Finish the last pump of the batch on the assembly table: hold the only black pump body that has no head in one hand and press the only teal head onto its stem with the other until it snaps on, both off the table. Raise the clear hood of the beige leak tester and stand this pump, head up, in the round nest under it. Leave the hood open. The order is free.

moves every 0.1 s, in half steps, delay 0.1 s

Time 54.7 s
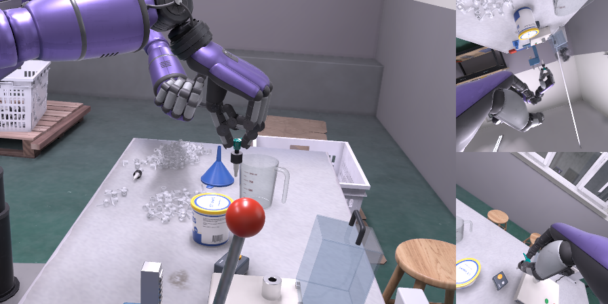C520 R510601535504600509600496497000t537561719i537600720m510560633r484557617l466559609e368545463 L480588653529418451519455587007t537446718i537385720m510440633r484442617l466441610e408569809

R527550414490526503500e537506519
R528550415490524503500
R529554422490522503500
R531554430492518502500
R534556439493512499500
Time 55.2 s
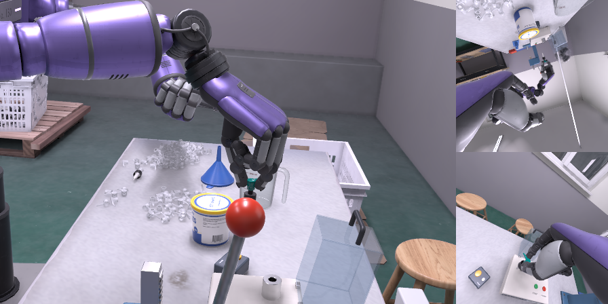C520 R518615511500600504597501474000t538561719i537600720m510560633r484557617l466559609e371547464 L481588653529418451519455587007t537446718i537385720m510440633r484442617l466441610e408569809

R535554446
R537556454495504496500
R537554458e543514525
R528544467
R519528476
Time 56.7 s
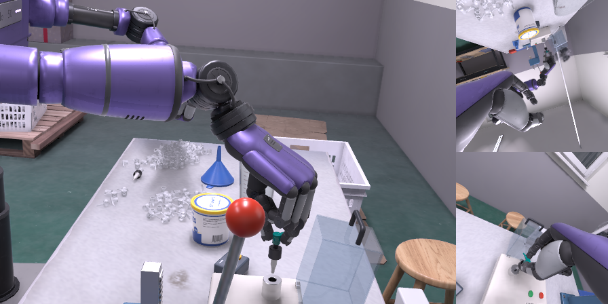C520 R532635494500600500595500468000t538561719i537600720m510560633r484557617l466559609e378552468 L481588653529418451519455587007t537446718i537385720m510440633r484442617l466441610e408570810

R496508500499500498500
R494518501498500496500
R494528501
R496532502499500498500
R498532501
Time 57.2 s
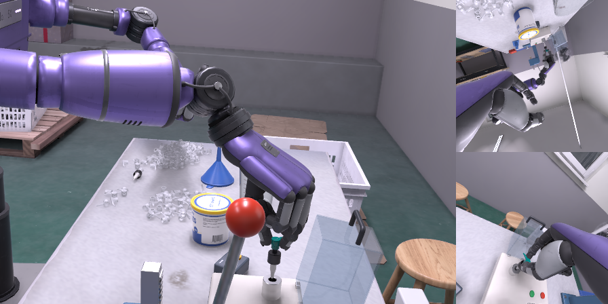C520 R531639494501600499595498468000t538561719i537600720m510560633r484557617l466559609e377553468 L481588653529418451519455587007t537446718i537385720m510440633r484442617l466441610e408570810

R498532501
R497528499
R497522499
R496514500
R496508500
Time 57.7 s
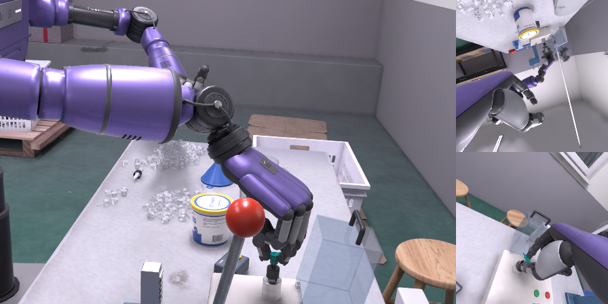C520 R531648494501600499595498468000t538561719i537600720m510560633r484557617l466559609e378556468 L481588653529418451519455587007t537446718i537385720m510440633r484442617l466441610e408570810

hold
hold
Rt503489499i500506500
Rt506491499
Rt508491498i499506500
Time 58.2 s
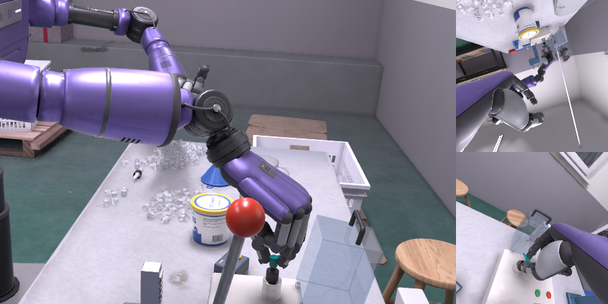C520 R531649494502600499595498468000t538560718i537601720m510560633r484557617l466559609e378556468 L481588653529418451519455587007t537446718i537385720m510440633r484442617l466441610e408570810

Rt500493500i500506500
Rt495498501
Rt493501501
hold
Rt498502500
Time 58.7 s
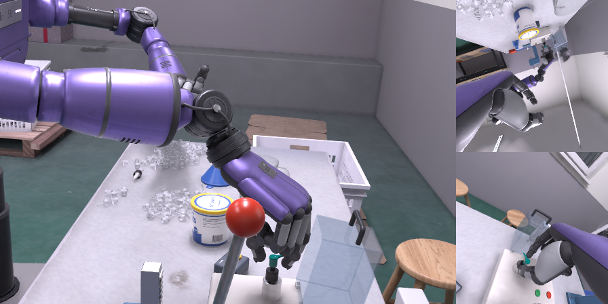C520 R531649494502600499595498468009t539550718i537610720m510560633r484557617l466559609e378556468 L481588653529418451519455587007t537446718i537385720m510440633r484442617l466441610e408570810

Rt499501500
Ri500500499
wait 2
R498478501e525494516
R496456500e521488514
R483434502e514484509
R463430503
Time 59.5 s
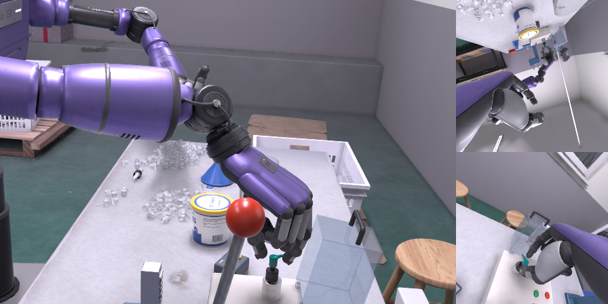C520 R531645494502600499595497468007t537552718i537610719m510560633r484557617l466559609e377555468 L481588653529418451519455587007t537446718i537385720m510440633r484442617l466441610e408570809

R437436504
R413450503
R422462503
R442474501
R470490502
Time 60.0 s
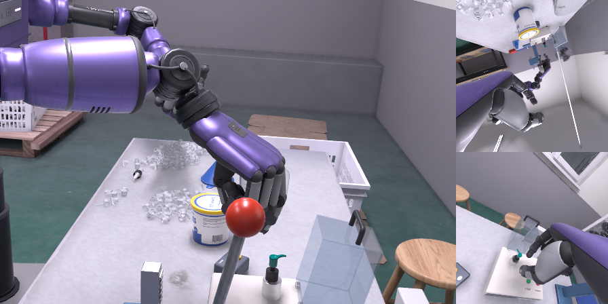C520 R515629495505600498594494468007t537552718i537610719m510560633r484557617l466559609e362552460 L480588653528417451519455587007t537446718i537385720m510440633r484442617l466441610e408570809

hold
hold
hold
hold
hold
